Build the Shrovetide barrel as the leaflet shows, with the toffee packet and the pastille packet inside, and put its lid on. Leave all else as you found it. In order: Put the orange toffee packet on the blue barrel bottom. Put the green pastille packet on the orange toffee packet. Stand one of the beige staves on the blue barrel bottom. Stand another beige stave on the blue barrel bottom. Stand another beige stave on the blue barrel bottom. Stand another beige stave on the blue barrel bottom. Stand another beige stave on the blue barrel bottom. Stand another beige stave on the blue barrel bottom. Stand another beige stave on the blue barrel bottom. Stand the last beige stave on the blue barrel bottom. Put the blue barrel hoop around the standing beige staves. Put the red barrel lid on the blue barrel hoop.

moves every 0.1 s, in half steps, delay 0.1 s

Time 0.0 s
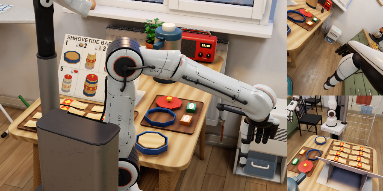C528 R599712561500600500544500590136t521485675i530648677m506649678r482650673l460647646e491615526

hold
Ri499500500m500497500
Ri497500500m500473498r500485502l500497502
Ri494500500m501437479r501441491l502469509
Ri493500499m502423446r502416458l509424494
Rm503443439r503428424l511413455
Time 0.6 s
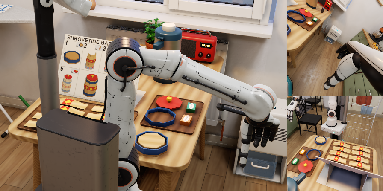C528 R599712561500600500544500590111t521484675i524647677m507586656r483590662l463611655e491615526

Rm502476456r501466433l506444432
Rr501493464l502483451
Rm500498491r501500491l501501480
Ri499501500m500500493r501501497l501501494
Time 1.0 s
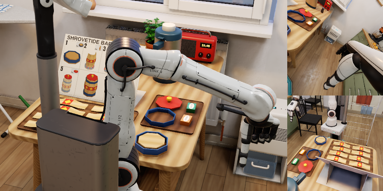C528 R599712561500600500544500590097t521484675i522643678m509562611r485556596l469554590e491615526

R498498515498504503500t500506501i499496500l501501495
R496496537495510509500t500511501i500490500l500501496
R491496562489516514500t500513501i500488500
R485496582485522517500t500513500i500489500
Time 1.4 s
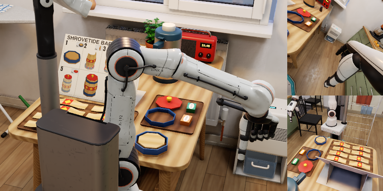C528 R598711568493600496550507586082t522495676i522633678m509562606r486557594l470555585e493615526

R484496596486528515500t500513500i500488500
R481496601487532513500t500513500i500488500
R479498604487532511500t500513500i500489500
R475502607488534509500t500512500i500488500
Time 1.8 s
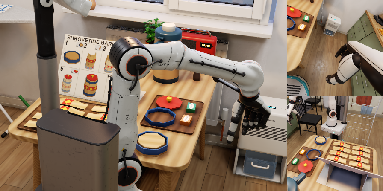C528 R594711590480597487567523571058t522511677i521619678m509562606r486557594l469555585e497616529

R474504606490536505500t500511500i500488500
R470506604491536504500t500510500i500495500
R467510604491536499500t500499500
R467512601490536497500t500506500i501491499m500500498r500500499l501500498
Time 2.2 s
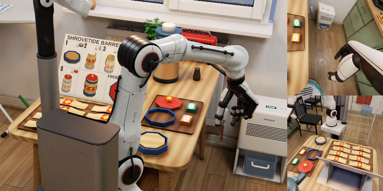C528 R587712613473595485582531548043t522522677i521610678m509562605r486557594l469555585e503617537

R463514599491538495500t500501500i500497500m501500500r500499500l501500500
R461516596495538492500t500505500m500500501
R458520596496540491500t500507499i500496499m500499500r500500499l500501500
R455522594496540488500t500502500i500501500m500500501r500501500l500500501
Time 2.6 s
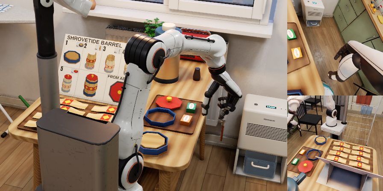C528 R579716634474596488594528520037t522526676i522605678m509562605r486557593l470555584e507620549

R453526593498540485500
R449528593500540481500r500500501l500500501
R446530589501540479500
R444532585502540478500
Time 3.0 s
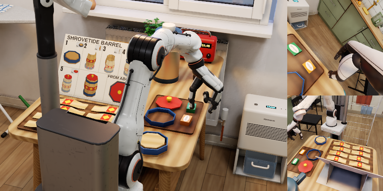C528 R569722655485599493598515490037t522526677i522607678m509562606r486557594l469556585e506627566

R446536577505538477500
R450542568507534476500
R463548546508524484500
R481550519504510493500
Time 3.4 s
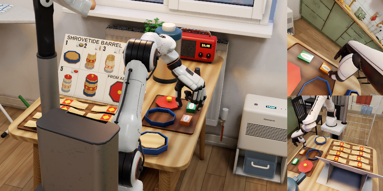C528 R559731671501600499594499466037t522526677i522607678m509562606r486557594l469556585e503636581

R497538501
hold
hold
hold
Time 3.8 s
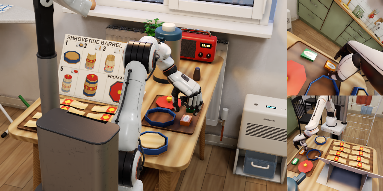C528 R559736671501600500594499465037t522526677i522607678m509562606r486557594l469556585e503637583

hold
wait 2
R502498497
hold
hold
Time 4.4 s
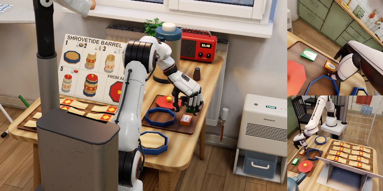C528 R559736671500600500594499465037t522526677i522607678m509562606r486557594l469556585e503637583

R500498496500502500500t500501500
R501508494500504500500t500502500i500499500m500500499
R503518490500504500500t500507499i500494499m500500498r500500499l501500498
R502528492t500503500i500498500m499500500r500500501l501500500
R502530497t500505500i500496500m499500500r500500499l501500499
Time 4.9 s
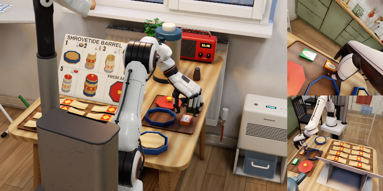C528 R559739670500600500593499463032t522530676i522604678m509562605r486557593l470556584e503638583

R501526498t501510499i501491499m500500496r500501496l500500497
R501518498t500501500i500498500m501500500r500500499l500499500
R499510497t499496500i499502500m500500501r500500501l500500501
R499506497t499493501
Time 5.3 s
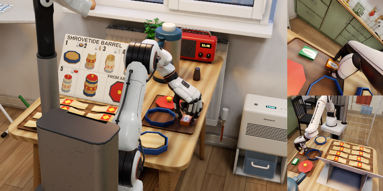C528 R560745670500600500593499463024t522535676i522599677m509561603r486557592l470555583e504640585

R499502497
Rm500500501r500500501
hold
hold
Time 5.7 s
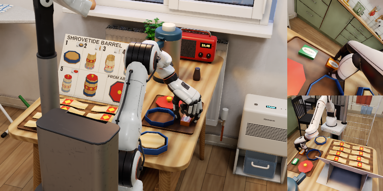C528 R559745670500600500593499463032t521529677i521603678m509561606r486557594l470556585e504640585

Rt500506500i500496500
hold
Rt500506500i500496500
Rt500505500i500496500
Rt500504500i500496500
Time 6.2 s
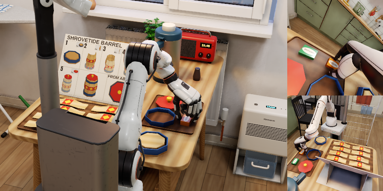C528 R559745670500600500593499463023t521536677i522599678m509561606r486557594l470556585e504640585

Rt500504500i500496500
R501498498t500504500i499496500
Rt500502499i500498499
Rt501506498i501494498m500500497r500500497l501500498
Rt501511497i502489497m500499495r500500496l501500496
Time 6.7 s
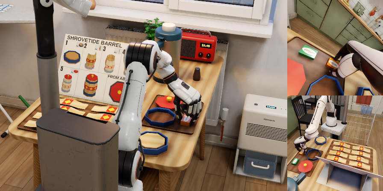C528 R559745670500600500593499463019t521539677i522597678m509561606r486557594l470556585e504640585

Rt501512497i501489498r500500496l501501496
Rm500500495r500500496l501501496
Rm500500495r500500496l501501496
Rr500500496
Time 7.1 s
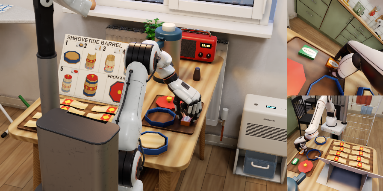C528 R559745670500600500593499463017t522540676i522596678m509561599r486557589l470557580e504640585

Rm500500496r500501496l500501497
R499486497m500500496r500501496l500501497
R498462496500502500500
R489444484502510501500m500501496r499501496l500501497
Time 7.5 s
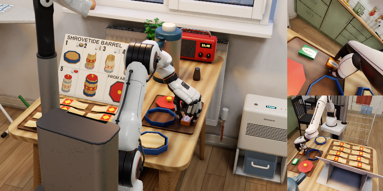C528 R559744669500600500593499463017t522540676i522596678m509561594r487558584l470558576e503639584

R470438461504522500500
R452444441506534501500
R441456427503542502500m500502498r500502499l500501499
R439474423500546504500
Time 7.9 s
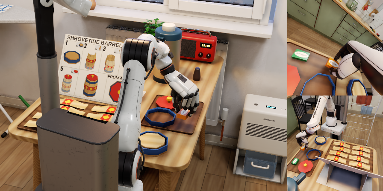C528 R552731661500600504584502446018t522540676i522596678m509562591r486558581l469559573e500631575

R434484420500548504500
R434492420498548503500t500510498r499502499
R433494418495550504500
R432498419495550504500
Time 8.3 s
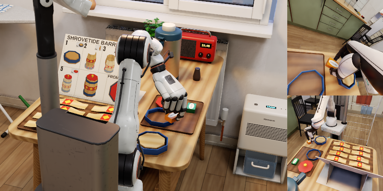C528 R538728644501600506560504420019t521540676i522596678m509564589r486561580l469560573e496626567

R431500421493550503500
R433502425491548504500
R439504431491544504500
R455514447491532504500
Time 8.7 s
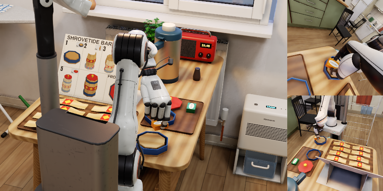C528 R523728628501600503528502404019t521540676i522596678m509564589r485561580l469560572e494623561

R476530469493518503500
R489532487496508502500
R497518493
hold
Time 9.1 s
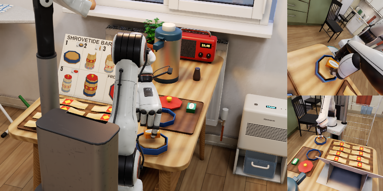C528 R518734622501600500516499401019t521540676i522596678m509564589r485561580l469560572e494623562

hold
hold
R503506502
R504514505
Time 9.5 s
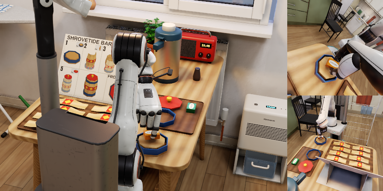C528 R518734622500600499516499401019t521540676i522596678m509564589r485561580l469560572e495624563

R503516502499502502500
R503512499
R501508498
R499504497
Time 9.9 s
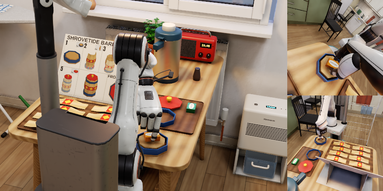C528 R519737623499600499515499401019t521540676i522596678m509564589r485561580l469560572e495625565

R499502497
hold
hold
hold
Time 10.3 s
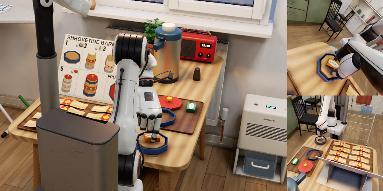C528 R519738623499600499515499401019t521540676i522596678m509564589r485561580l469560572e495625565

R501498498t501505499i501494499
Rt500499500i500499500
Ri500501500
Rt500499500i500502500
Rt500499500i500503500
Rt500497500i500503500
Rt500492500i500506500m500499506r500497504l501497503
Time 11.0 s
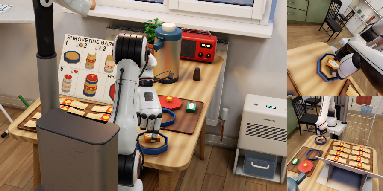C528 R519738623499600499515499401023t521538676i522599678m509564589r485561580l469560572e495625565

Ri500503500m500499508r501496505l500498504
Ri500502500m500499508r500497509l501497508
Rm500500508r500499506l500499505
Rm500499508
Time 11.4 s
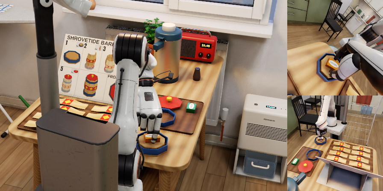C528 R519738623499600499515499401031t521530676i521603678m509563597r486557587l469556579e495625565

R501496498r500500503l501500502
R501484498502498501500m500500503r500500503l501500502
R503460502m500500502r500500503l501500502
R515444518504490500500r500500503l500500503
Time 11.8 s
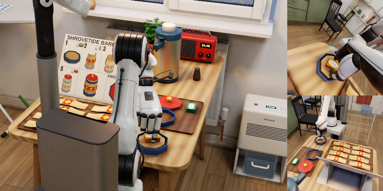C528 R519736623499600499516500401031t521530676i522603678m509562604r486557591l469556582e495624563

R533442546507480500500
R549448567510470499500
R557456576510464499500l501499501
R560466583510462499500
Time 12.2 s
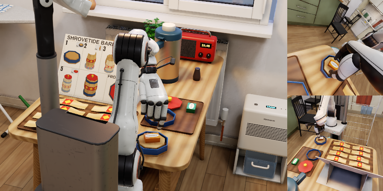C528 R527724634498600505533505406031t521530676i522603678m509562606r486557593l469556584e496625565

R559480587507462500500
R562492591505460499500
R564502592505458499500
R564508592504458498500
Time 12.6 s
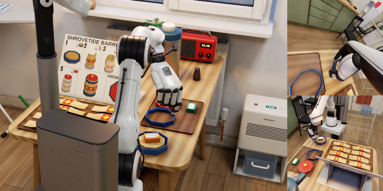C528 R539720654495600507558508419031t521530676i522603678m509562606r486557594l470555585e499631575

R561512593502460497500
R558514593502458497500
R561516593502458497500
R561516593501458494500
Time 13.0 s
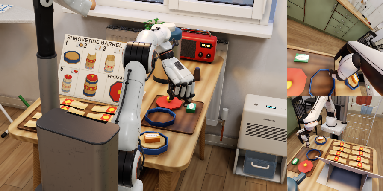C528 R552723673494600504580507440031t521530676i522603678m509562606r486557594l470555585e504643588

R563518594501456491500
R554520589501458491500
R552524580501462491500
R538532558502472492500
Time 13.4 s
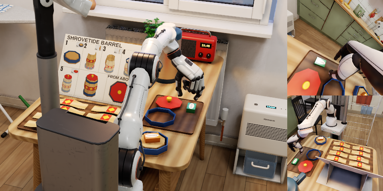C528 R564728693498600499595502467031t521530676i522603678m509562606r486557594l470555585e508659600

R520544529503486495500
R506538509
R503518502
hold
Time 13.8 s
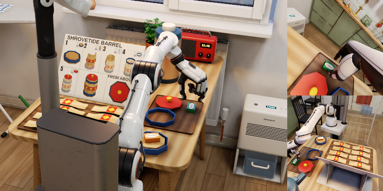C528 R568736698500600498597500476031t521530676i522603678m509562606r486557594l470555585e509663602

hold
hold
R499512497503500499500
R499526495503502499500
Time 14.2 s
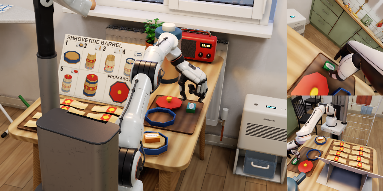C528 R569736699500600500597499476031t521530676i522603678m509562606r486557594l470555585e509662601

R499534495
R501530498
R501524498
R501518498
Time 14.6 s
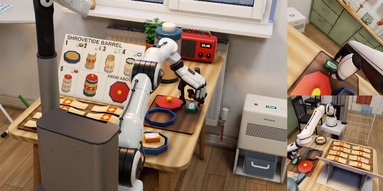C528 R568743698501600500597499475031t521530676i522603678m509562606r486557594l470555585e509663602

R499512497
R499506497
R499502497
hold
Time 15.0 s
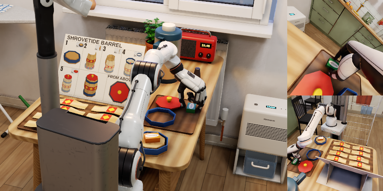C528 R568745698501600500597499475031t521530676i522603678m509562606r486557594l470555585e509663602

R501498498
hold
Rt501502500i500498500
Rt501504500i500495500
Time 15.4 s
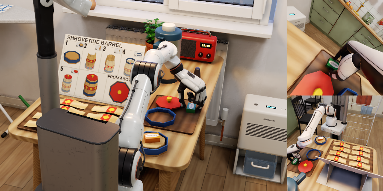C528 R568746698501600500597499475031t521530676i522603678m509562606r486557594l470555585e509664602

hold
Rt500504500i500495500
Rt500503500i500495500
Rt500503500i500495500
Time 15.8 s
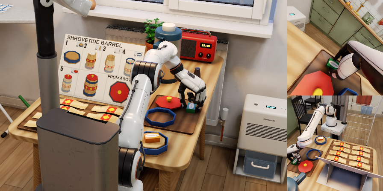C528 R568746698501600500597499475023t522535676i522597678m509562606r486557594l470555585e509664602

Rt500503500i500495500
Rt500503500i500495500
Rt500501500i500498499
Rt500506499i500493498m500500497r500500498l500501498
Rt500511498i501489497m500499495r500500496l501500496
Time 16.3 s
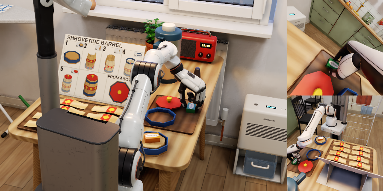C528 R568746698501600500597499475021t522536677i522595678m509562606r486557594l470555585e509663602

Rt500512497i501489497r500500496l501501496
Rt501513497i502488497m500500495r500500496l501501496
Rm500500495r500500496l501501496
Rr500501496
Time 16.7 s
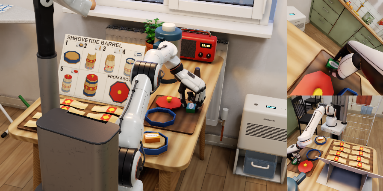C528 R568746698501600500597499475019t521537676i522593678m509561599r486557589l470556580e509664602

Rm500500496r500501496l500501497
Rm500500496r500501496l500501497
R499494497
R499472495m500500496r500501496l500501497
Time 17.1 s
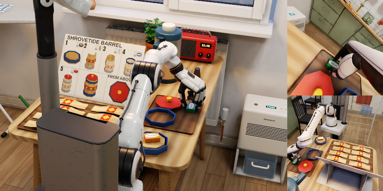C528 R568746698501600500597499475019t521537676i522593678m510561594r486558584l470558576e509663602

R496450488502506501500
R480438464503520502500m500501497r499502498l500501498
R461442437504536505500
R451450419506546506500m500502499r499502499l500501499
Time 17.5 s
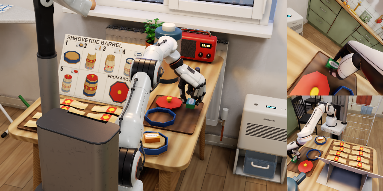C528 R565736693500600503594501466019t521537676i522593678m510562590r486559581l469559573e507655597

R447460410506550506500
R444470408501550505500
R442476407499552506500
R442480407499554506500
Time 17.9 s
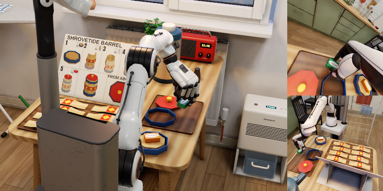C528 R554728675499600509575507434020t521537676i522593678m510563590r486560580l469560572e503641587

R442484407497552505500
R440486406496554507500
R440486406494554506500
R440486406492554505500
